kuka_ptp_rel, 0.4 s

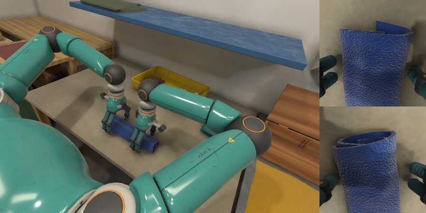R joints 124 58 -79 122 101 -86 -88, 404 -75 821, -3 -1 -100, -100 1 3, 90, tips 0 -54 146, 12 53 146, -12 53 147. L joints 132 59 -88 122 -76 78 89, 404 71 824, -3 0 -100, 100 -1 -3, 90, tips 0 54 146, 12 -53 147, -12 -53 147. Torso joints 314. Base. Camera 55 -318 1342, 68 38 -62, 55 -83 10

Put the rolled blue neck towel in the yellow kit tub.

R: GRIP(63.4)
R: SET_thumb({thumb_x 0.0, thumb_y 14.3, thumb_z 0.2})
R: SET_index({index_x 0.0, index_y -13.2, index_z 0.0})
R: SET_middle({middle_x 0.0, middle_y -12.1, middle_z 0.0})
L: GRIP(65.8)
L: SET_thumb({thumb_x 0.0, thumb_y -13.0, thumb_z 0.2})
L: SET_index({index_x 0.0, index_y 12.0, index_z 0.0})
L: SET_middle({middle_x 0.0, middle_y 12.1, middle_z 0.0})
